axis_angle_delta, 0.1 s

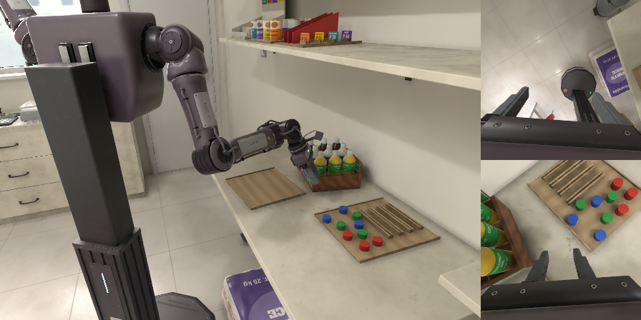R 302 -595 113, -2 -51 -86, -100 5 -1, 42. L 432 299 507, 0 0 -100, 0 -100 0, 110. Base. Camera -700 -607 647, 87 26 -42, 27 -96 -4

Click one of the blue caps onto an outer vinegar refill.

right position: -4.6 -1.7 -2.4; rotation: -0.33 0.07 -0.94 5.3
left position: 0.0 0.0 0.0
base: 0.0 0.0 0.0
